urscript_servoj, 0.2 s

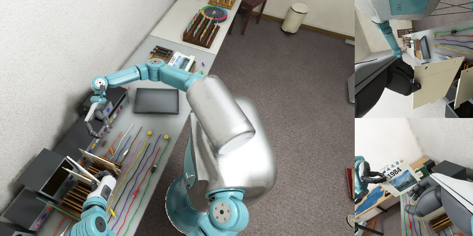R joints 75 48 -65 82 134 -63 15, 497 -123 320, -57 73 -37, 82 55 -18, 22, tips 15 28 125, 24 66 125, 7 65 125. L joints 59 36 -29 108 99 -77 -93, 488 89 356, 60 -52 -61, 64 76 -1, 0, tips 15 -39 124, 23 -54 125, 8 -54 125. Torso joints 328. Base. Camera 255 332 1110, -8 -55 -83, -100 7 5
servoj([1.3015, 0.8326, -1.1407, 1.4326, 2.3411, -1.1030, 0.2672]) # right
rq_move(196) # right
set_thumb([0.015, 0.028, 0.125]) # right
set_index([0.024, 0.066, 0.125]) # right
set_middle([0.007, 0.065, 0.125]) # right
servoj([1.0319, 0.6267, -0.5091, 1.8848, 1.7301, -1.3475, -1.6176]) # left
rq_move(254) # left
set_thumb([0.015, -0.039, 0.124]) # left
set_index([0.023, -0.054, 0.125]) # left
set_middle([0.008, -0.054, 0.125]) # left
set_torso([0.328])
set_base([0.000, 0.000, 0.0000])

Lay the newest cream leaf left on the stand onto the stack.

set_thumb([0.015, 0.029, 0.124]) # right
set_index([0.024, 0.065, 0.125]) # right
servoj([0.8758, 0.6411, -0.4651, 2.0310, 1.7791, -1.2830, -1.6932]) # left
rq_move(255) # left
set_thumb([0.017, -0.054, 0.118]) # left
set_index([0.022, -0.047, 0.122]) # left
set_middle([0.006, -0.046, 0.121]) # left
